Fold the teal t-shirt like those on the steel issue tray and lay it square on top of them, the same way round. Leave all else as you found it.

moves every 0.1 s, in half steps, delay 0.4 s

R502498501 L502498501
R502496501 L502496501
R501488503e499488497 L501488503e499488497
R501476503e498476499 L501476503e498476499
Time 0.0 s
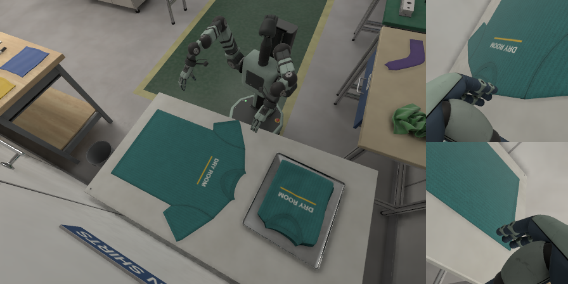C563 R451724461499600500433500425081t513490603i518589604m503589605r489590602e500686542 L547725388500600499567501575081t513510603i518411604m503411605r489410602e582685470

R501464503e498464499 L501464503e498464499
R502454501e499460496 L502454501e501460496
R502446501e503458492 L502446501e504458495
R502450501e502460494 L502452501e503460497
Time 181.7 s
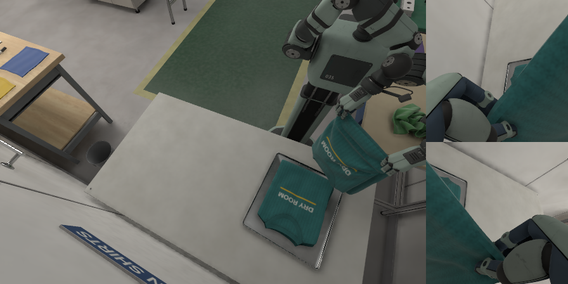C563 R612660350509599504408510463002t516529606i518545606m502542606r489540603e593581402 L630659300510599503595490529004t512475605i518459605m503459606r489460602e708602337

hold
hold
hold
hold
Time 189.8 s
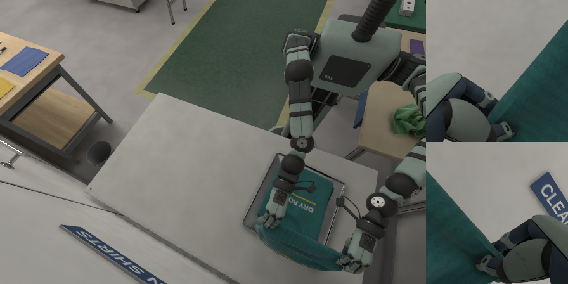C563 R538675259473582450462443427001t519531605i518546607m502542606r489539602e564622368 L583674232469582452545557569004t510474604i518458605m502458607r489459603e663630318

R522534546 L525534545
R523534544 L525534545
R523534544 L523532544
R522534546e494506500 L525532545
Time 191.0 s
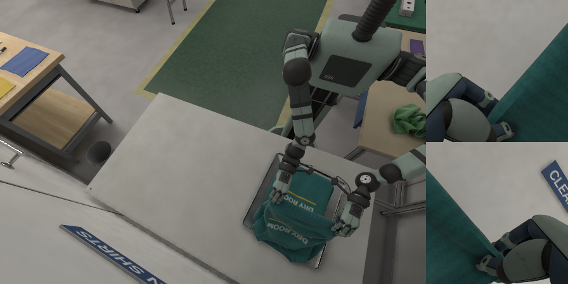C563 R552700283473581449462442428001t519531605i518546607m502542606r489539602e563621369 L597699256468581451544559568004t510474604i518458605m502458607r489459603e680634315

R508512520 L509510518
R504506512 L504506512
R500502506 L502502507
hold
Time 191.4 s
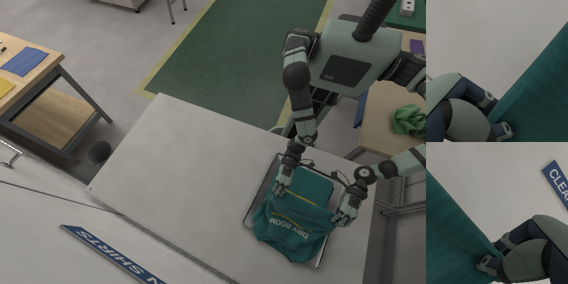C563 R556707291473581448463441428001t519531605i518546607m502542606r489539602e563625367 L602706264468581451544559568004t510474604i518458605m502458607r489459603e683636315

hold
hold
hold
hold
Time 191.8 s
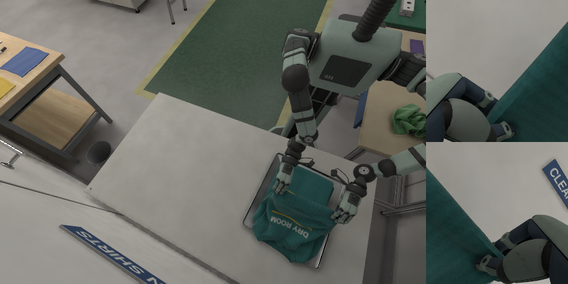C563 R557709293473581448463441428001t519531605i518546607m502542606r489539602e563626367 L603708266468581451544559568004t510474604i518458605m502458607r489459603e683636315

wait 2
R501498504e491506501
Re459520507
Re436532514
R496500505e432536519
R498500506500500500500e436540520
Re441542522
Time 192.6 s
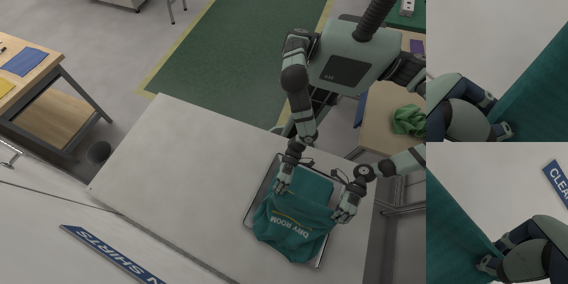C563 R558709293473581448463441428001t519531605i518546607m502542606r489539602e559628368 L603708266468581451544559568004t510474604i518458605m502458607r489459603e683636315

Re446544526
R501498503e453544526
Re460542524 L501496503499498502500
Re469538523 L501498503
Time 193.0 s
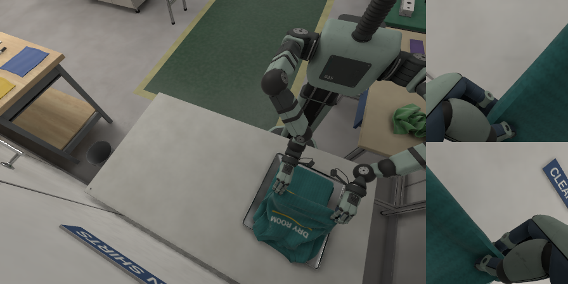C563 R557709293473581448462441428001t519531605i518546607m502542606r489539602e548634371 L603708266468581451544559568004t510474604i518458605m502458607r489459603e683636315

R501500504e476536521
R502502507e487524514 L502500505
R503504510e496510505 L505504510
R508508513e503504499 L509510516
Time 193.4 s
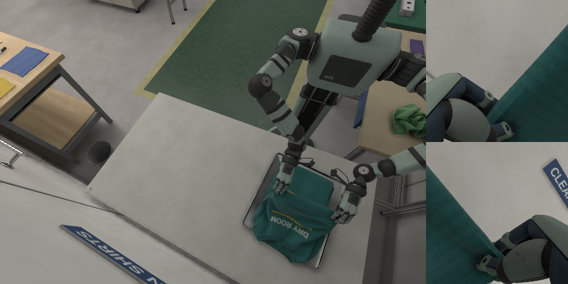C563 R557709293472581448462441428001t519531605i518546607m502542606r489539602e535645378 L603708266468581451543559568004t510474604i518458605m502458607r489459603e683637315

R512514521e503506497 L514514522
R515520529e502508494 L518520527
R519526536497500501500e506510496 L520526534
R522530540 L522530540497500501500
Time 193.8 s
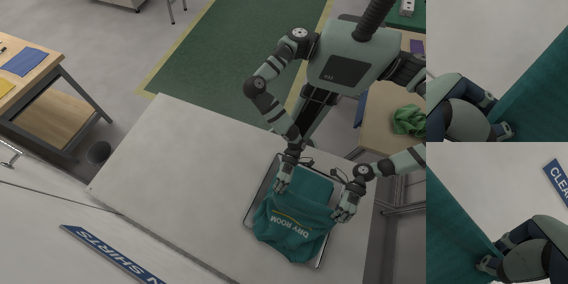C563 R558710295472581448462441428001t519531605i518546607m502542606r489539602e533649380 L604709268468581451543559568004t510474604i518458605m502458607r489459603e683637315

R522534541 L523532542e484524498
R523534544 L523534542e485528495
R523534544 L525534545
R523534542499500502500 L525534545
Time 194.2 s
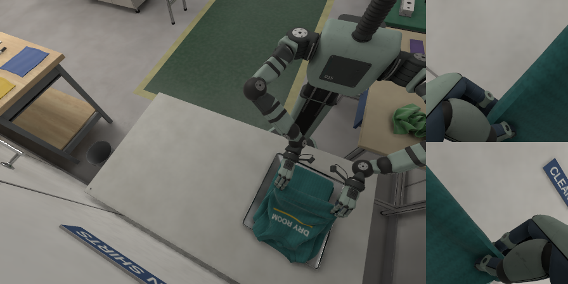C563 R562716301472580447462440429001t519531605i518546607m502542606r489539602e534651380 L608715274468580450543559568004t510474604i518458605m502458607r489459603e682639315

R523534542 L525534543
R523534544497500501500 L525534543497500501500
R523534544 L523532544e485566505
R523534544 L522534546499500502500e541586510
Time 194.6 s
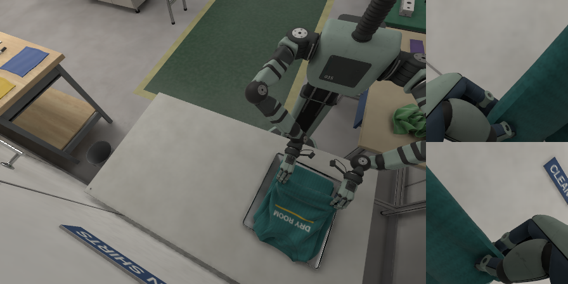C563 R567722309472580447463440429001t519531605i518546607m502542606r489539602e535654379 L613722282468580450543560567004t510474604i518458605m502458607r489459603e679643314

R523532542 L525534545e591602524
R525532543 L527532543e601602538
R525532543 L526528541497500503500e584588544
R520534541497500501500 L522526540497500503500e564572546
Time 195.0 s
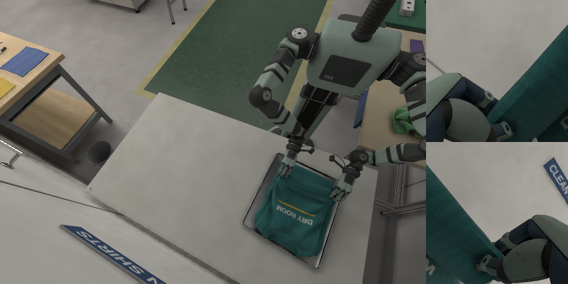C563 R572730318472580446463439430001t519531605i518546607m502542606r489539602e539658377 L617729291467580450544560567004t510474604i518458605m502458607r489459603e673654315

R517530536 L518524534e549556542
R515524531 L515522529497500501500e535540533
R510518525 L513516524e524530528
R507510517 L507510517e517518519
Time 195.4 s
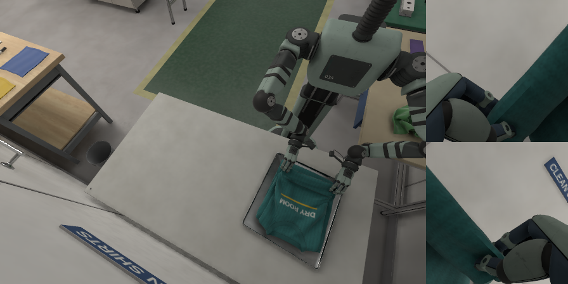C563 R578738328471579446463439430001t519531605i518546607m502542606r489539602e545666375 L624738301467579449543561567004t510474604i518458605m502458607r489459603e695679324

R504508512 L504506512e511510510
Le505504504
hold
hold
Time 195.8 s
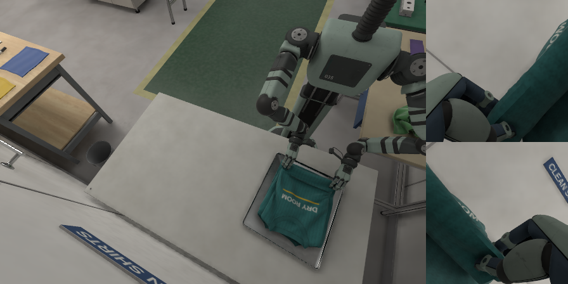C563 R580742332471579445463438430001t519531605i518546607m502542606r489539602e547669375 L626742305467579448543562566004t510474604i518458605m502458607r489459603e700685330

hold
R499502508 L500502506
R500504513 L502504511e507508509
R502508518500502500500 L503508516e510514514
R503512522 L503510520500502500500e507516515
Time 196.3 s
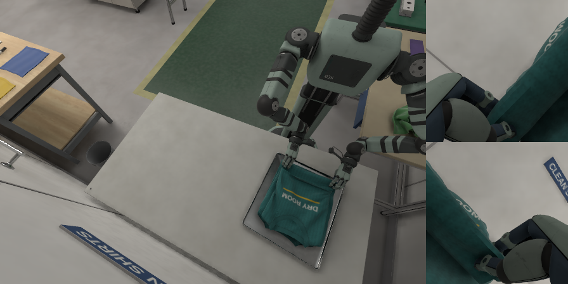C563 R581743333471579446463439430001t519531605i518546607m502542606r489539602e548670375 L627743306467579448543562566004t510474604i518458605m502458607r489459603e701687331

R502514524 L503512522e505514515
R502512524 L503512520e505514515
R502510520 L502510518e504512512
R501508515500502500500 L501508515e505510510
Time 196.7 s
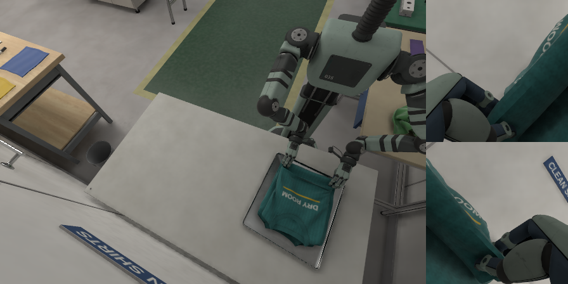C563 R581745336471579446463439430001t519531605i518546607m502542606r489539602e549673375 L627744309466579448543562566004t510474604i518458605m502458607r489459603e702689334

R500504511 Le504506506
hold
hold
R499502504
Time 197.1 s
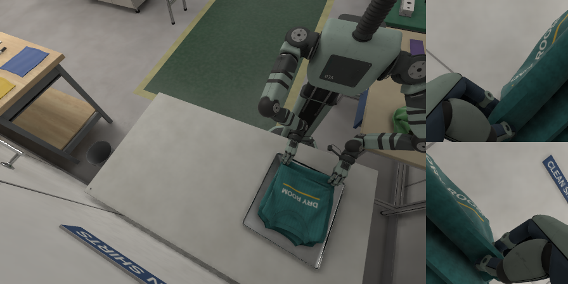C563 R582747339471579446463438431001t519531605i518546607m502542606r489539602e550674375 L628746312466579448543562566004t510474604i518458605m502458607r489459603e703692336

Rt500540476i497472485 L501502504500502500500t507460479i496524486
Rt498529485i498481491m502494495r500505501 Lt506469487i498515492m502507495r500497500
Rt495506496i500499498m501508498r499512501 Lt503490497i499496499m501491500r500488500
Rt494489499i500513499m500519500r499518501 Lt502507500i500484501m500481501r500483500
Rt494486499i499513498m501515499r500518500 Lt502510500i500482499m500485498r501487499
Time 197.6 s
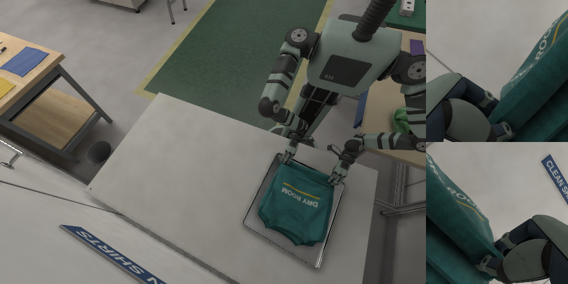C563 R582747340470578446462438431001t519531605i518546607m502542606r489539602e550675376 L628747312466578448543562566004t510474604i518458605m502458607r489459603e704693337

Rt495485500i499513498m501512500r501511499 Lt502512500i500484498m500487497r501491499
Rt497491500i499506499m501504499r501506499 Lt501506500i500492499m500496498r501495499
Rt498492500i500501500m500501500 Li500499500m500499500
Rm500499500
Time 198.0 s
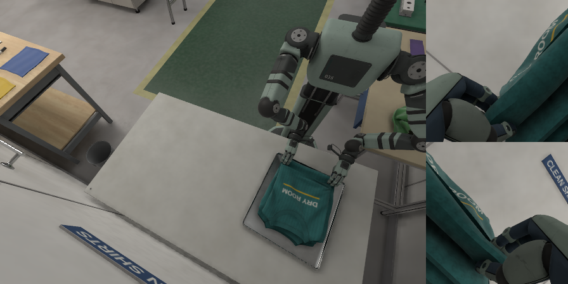C563 R582748340470579446462438431016t515526604i518554606m503555606r488553603e550675376 L628747312465579449544562565017t512475604i518448606m503445607r489446603e704692337

Rt499494500 Lt500495500i500500501m500499501r500502500
Rt500501501r500497500 Lt500490499i500501500m500500501
Rt501507500i500498500m500499500r500496500 Lt500486497i500504499m500502499
Rt502512498i500495499m500497499 Lt500490498m500503499r500502500
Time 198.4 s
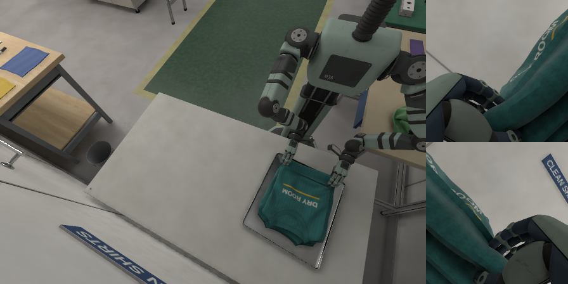C563 R582747340470579446462438431031t512518603i518562605m504562605r489562602e550675376 L628747312465579449544562565033t513483604i518438605m503438605r490439602e704692337

Rt501512498i500495499r500497500 Lt500496500i500502500e506502506
Rt500505499r500497500 Lt500501501r500502500e512506513
Rt500500501i500499500m500499500r500497500 Lt500503501i500499500e516506516
R501498504t500497501i500501500 L501498504r500502500
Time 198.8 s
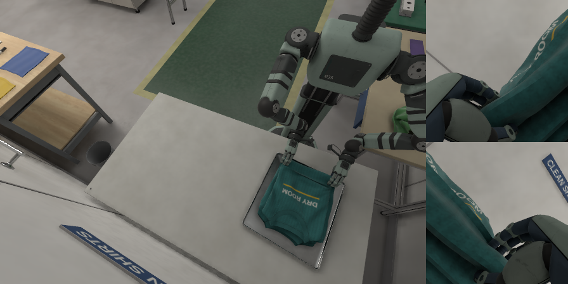C563 R582748340470579446462439431023t513524603i518559605m504560605r489558602e550675376 L628747312465579449544562565019t513472602i518441604m503439605r490441602e704692337

R502498507t500496501i500501501r500498500 L502498507t500502501m500500501e511504512
R506498513 L504496512501500498500t500502501i500499501e514506513
R510496520503500499500t500498501 L510496519e516504514
R513494528t500498501 L514494526503500499500r500501500e519504517
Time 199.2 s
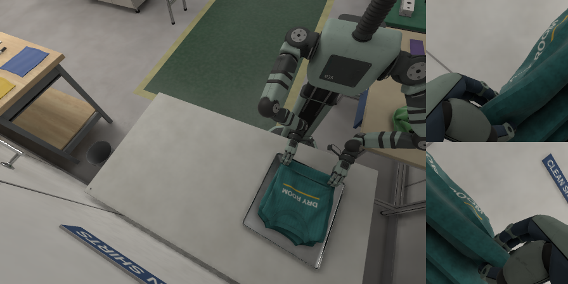C563 R582748340470579446462438431017t513528603i518557604m504558604r489555602e550675376 L628747312466579449544562565020t513473603i518441605m503440604r490443602e706693339

R516492533503500499500m500499501 L518490534504500499500i500501500m500501500e524504523
R518486534505500498500r500499500 L518482534506500496500e528498523
R513474530508500494500 L518474527508500494500r500501500e532490518
R507462524513500492500t500496500i500501500m500501500r500506500 L512464519511500493500e532484511
